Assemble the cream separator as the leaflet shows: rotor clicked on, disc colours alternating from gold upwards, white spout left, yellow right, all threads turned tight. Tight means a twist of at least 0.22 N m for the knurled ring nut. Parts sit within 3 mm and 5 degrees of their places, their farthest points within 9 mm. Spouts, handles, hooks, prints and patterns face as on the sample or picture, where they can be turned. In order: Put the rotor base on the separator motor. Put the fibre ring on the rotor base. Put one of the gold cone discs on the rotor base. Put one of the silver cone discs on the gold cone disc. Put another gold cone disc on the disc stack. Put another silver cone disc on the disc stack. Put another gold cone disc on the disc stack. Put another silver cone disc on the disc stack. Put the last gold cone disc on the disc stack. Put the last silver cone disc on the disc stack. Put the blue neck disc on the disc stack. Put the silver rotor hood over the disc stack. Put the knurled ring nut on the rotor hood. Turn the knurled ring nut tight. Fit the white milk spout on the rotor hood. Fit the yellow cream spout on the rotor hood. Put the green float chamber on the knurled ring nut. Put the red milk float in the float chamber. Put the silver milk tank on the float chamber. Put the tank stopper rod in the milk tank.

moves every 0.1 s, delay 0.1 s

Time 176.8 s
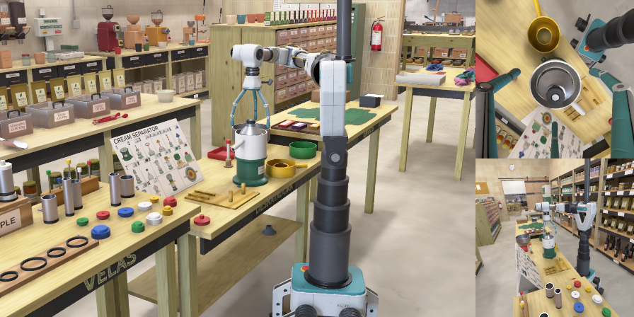C517 R515630797500600500479500402164t500412699i577544700m423544699e562569870

R551472531500511500500
R556482535500512499500
R557491536500512499500
R553508532500511499500
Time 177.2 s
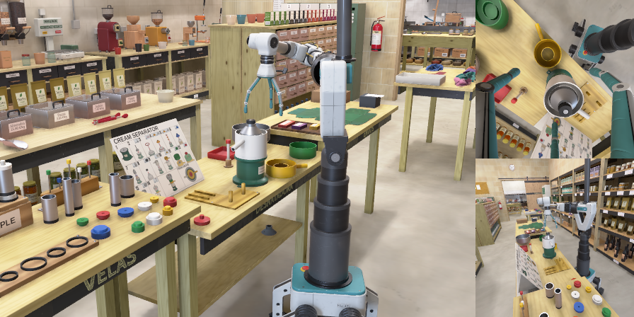C517 R532620809499600499467499406165t500411699i577545700m423545699e585568874

R546527527501509499500e589509486
R533545519e572508484
R520558512e554506486
R510566505e531502490
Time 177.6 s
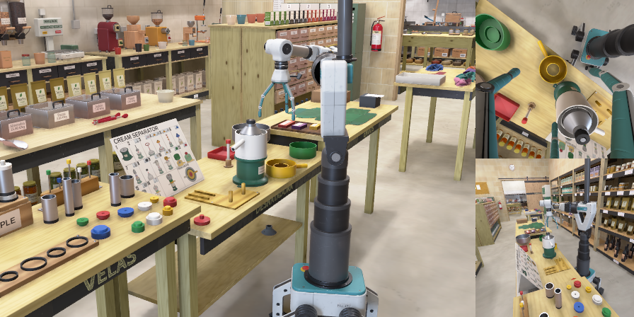C517 R547633819500600500458500409165t500411699i577545700m423545699e618571870

R505568501e516499495
R502569499e502499499
R501568499
R501567499
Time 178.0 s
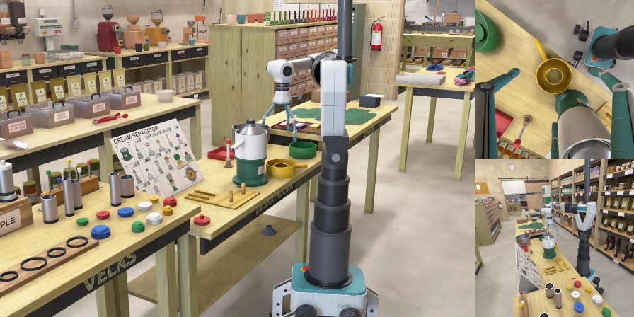C517 R548658820501600500458500409165t500411699i577545700m423545700e619571869

R501563499
R501550499
R500535499
R500519498
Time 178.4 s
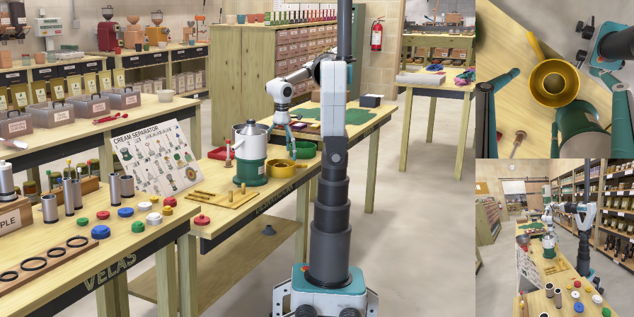C517 R548677820501600500458500409165t500411699i577545700m423545700e612571871

hold
hold
R501499499500501500500
hold
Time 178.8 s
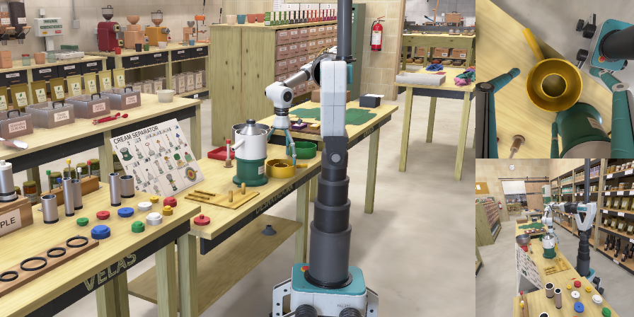C517 R548679820500600500458500409165t500411699i577545700m423545700e610572872

hold
hold
R501506499t500506500i496498500m504497500
R501513500
R501522500t500505500i496498500m504498500
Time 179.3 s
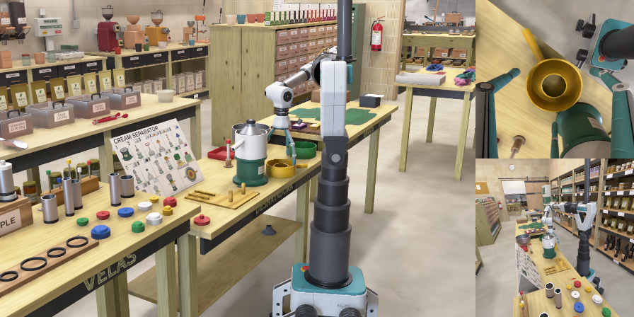C517 R548680820500600500458500409163t500413699i576544700m424544700e610572872

R501526500t500506500i497498500m504498500
R500522499i496498500m504498500
R501514499t500505500i497498500m504498500
R500506499t500505500i497498500m504498500
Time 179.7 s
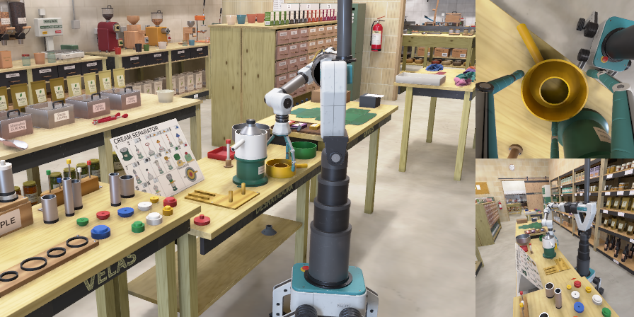C517 R548689820500600500458500409146t500422699i570541700m431540700e605573873

Rt500506500i497498500m504498500
Rt500506500i497498500m504497500
Rt500501500i496498500m504497500
R501499498i496498500m504497500
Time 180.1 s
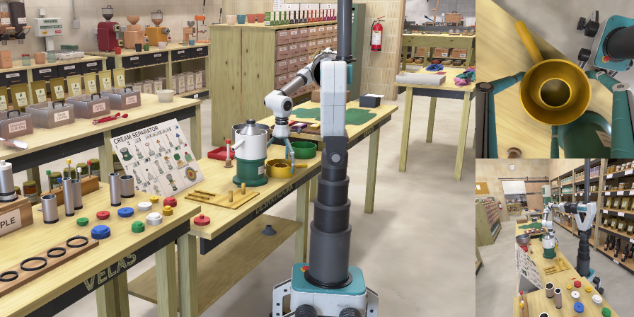C517 R548690820500600500458500409136t500428699i567538700m435537700e604573873

Ri501500500m501500500
Rt500508501i493496501m508496501
Rt500515501i485492502m516492502
Rt500519501i477488502m522487502
Ri478487501m522487501
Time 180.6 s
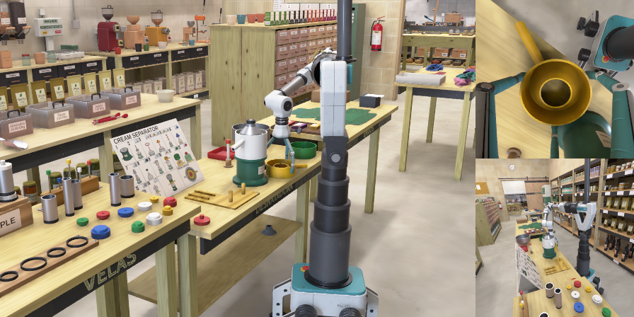C517 R548690820500600500458500409132t500430700i565538700m437536700e604573873

hold
Rm522487501
Ri478487502
R501497499
R501490499
R500480499
R500462499
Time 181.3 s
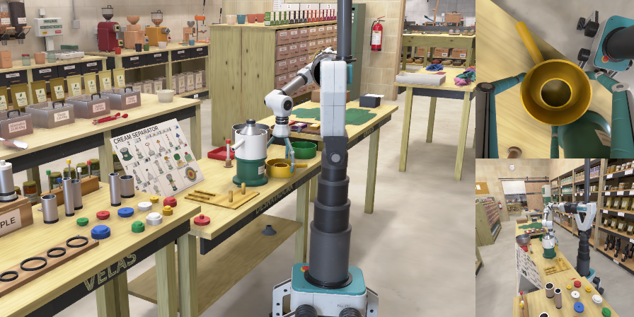C517 R548687820500600500458500409131t500431700i565537700m437536700e606573873

R500446499e537494493
R501435498
R501430498
R501429498
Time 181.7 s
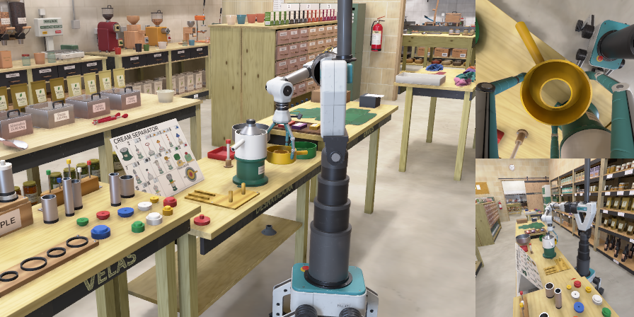C517 R548670820500600500457500409131t500431700i565537700m437536700e614571871

R500428499
R500428498e513501495
R498428497500499500500e504505499
R494429494500497500500i478488502m523488501
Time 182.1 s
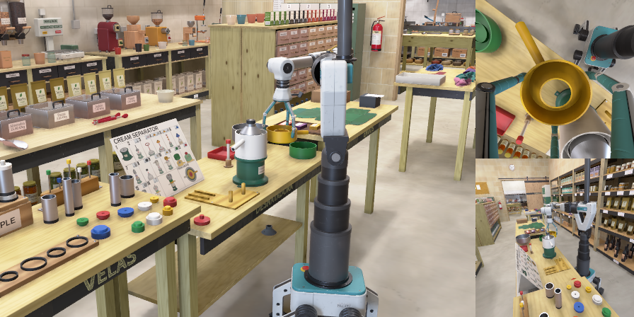C517 R548646820500600500458500409131t500431700i565537700m437536700e621570869

R489430491500494500500
R482434486500491499500
R474438481500489499500
R464446474500488499500
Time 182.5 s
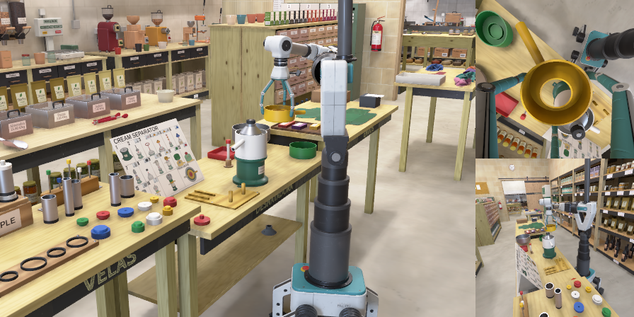C517 R543622817500600500465500406131t500431700i565538700m438537700e612570871

R456455469500487500500
R450467464501487500500
R448480462500487500500
R451499464500487500500e436491489
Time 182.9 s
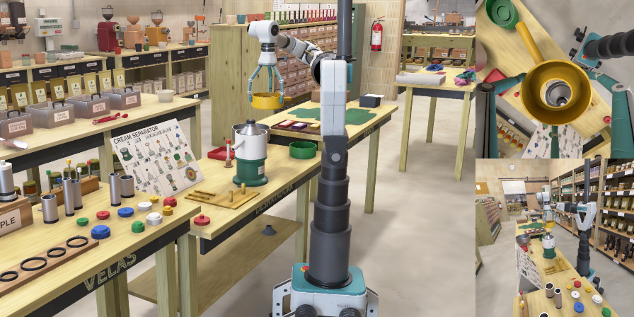C517 R528607807500600500479500402131t500431700i565538700m438537700e582565873

R458518469500487501500
R471538478500487501500
R482550485500488501500
R492547492500489501500
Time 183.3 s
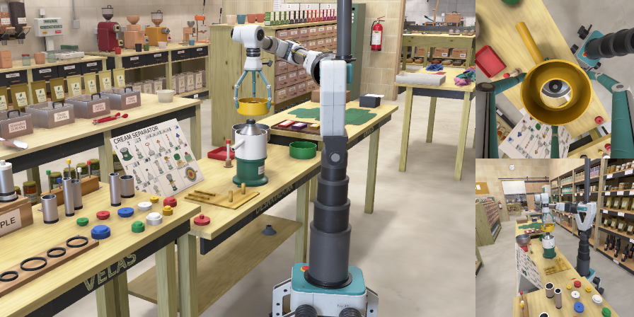C517 R514615797501600500495500400131t500431700i565538700m438537700e560563869

R497534496500491501500i477488502
R500518498
hold
R501501499500499500500
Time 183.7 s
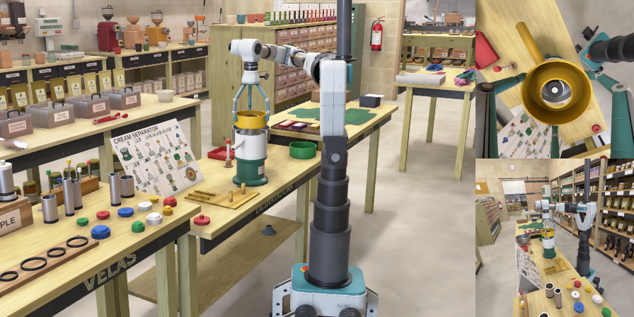C517 R512627796500600500505500400131t500431700i565538700m438537700e559568869

hold
hold
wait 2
R501500500500501500500
R501501501501502500500
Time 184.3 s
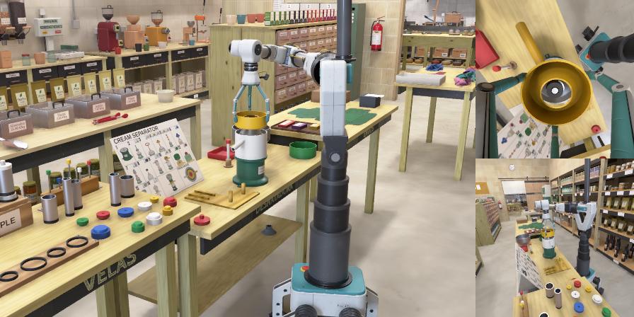C517 R512627796500600500505500400131t500431700i565538700m438537700e559568869

R501505501
R501509500
R501515499500501500500
R501518499i477489502m523489501
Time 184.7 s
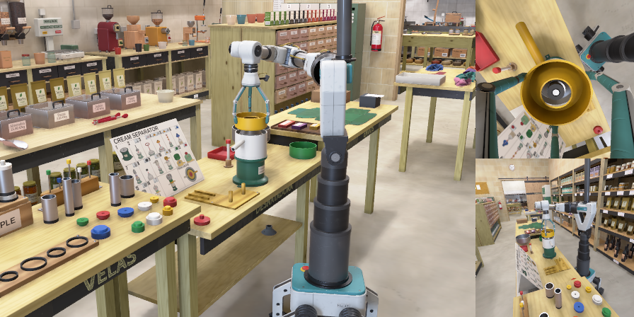C517 R512629797500600500504500400131t500431700i565538700m438537700e560569869

R501515498
R501510498
hold
hold
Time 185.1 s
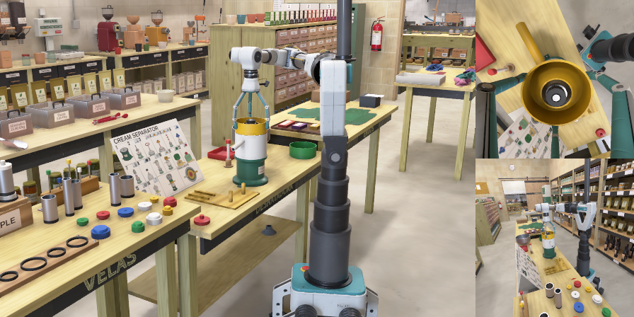C517 R512635797500600500503500400131t500432700i565539700m438537700e561571869

hold
Rt500511500i482491501m516491501
Rt500504500i494497501m505497501
R501498499t500499500i501500500m499500500
R501496499t500499500i501501500m499501500
R501489499t500498500i502501500m499501500
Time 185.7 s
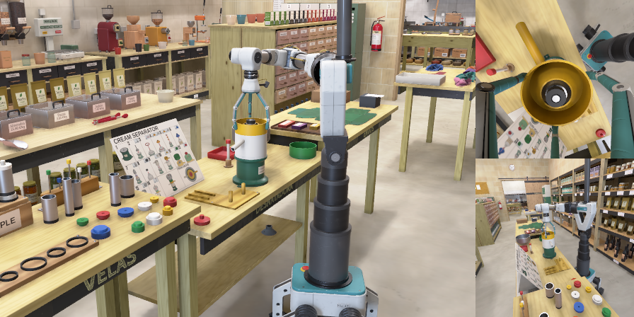C517 R512635797500600500503500400134t500430699i566539700m436538700e561571870

R501480498t500498500i502501500m499501500
R501464498t500493500i505503500m496503500
R502452501t500487500i510505500m491505500
R509451510t500484500i512506500m488506500
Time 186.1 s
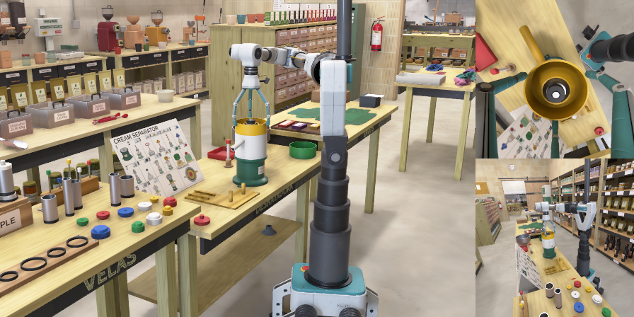C517 R513629797500600500503500400140t500427699i569541700m434539700e560569869

R517458521i507503500m492503500
R527473536i501500500
R535486546i497498500
R540496553
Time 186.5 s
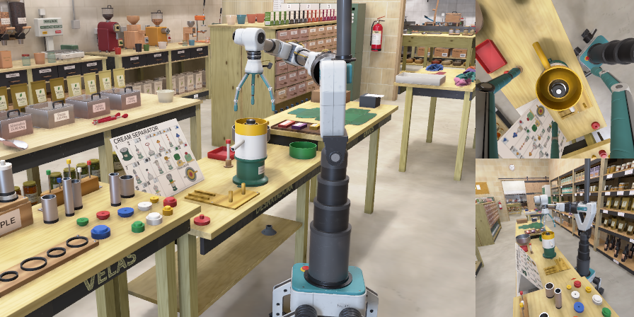C517 R518614805500600500503500400166t500411699i579546700m423545700e574566873

R542502555
R541508554
R540514553e590510490
R539520551e586511483
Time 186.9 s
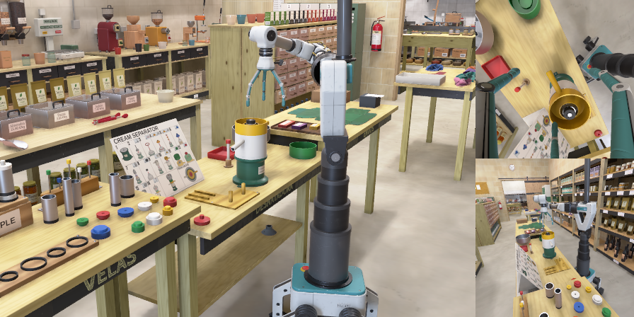C517 R532616825500600500503500400165t500411699i577544700m423544700e605569873

R539525550e580511477
R538528549e574508473
R537531549e567508471
R536533548e560506470
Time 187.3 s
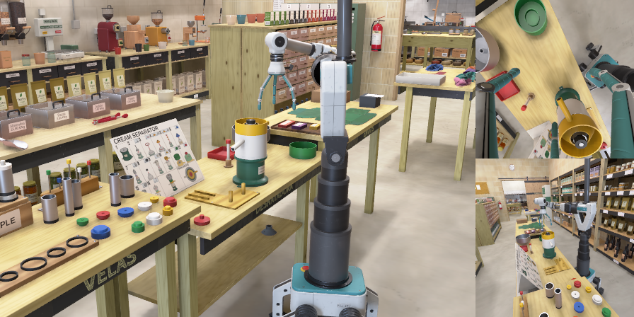C517 R543623841500600500503500400165t500411699i577544700m423544700e625571867

R535535547e550506471
R535537546e543505472
R534538545e537506474
R533539545e531504477
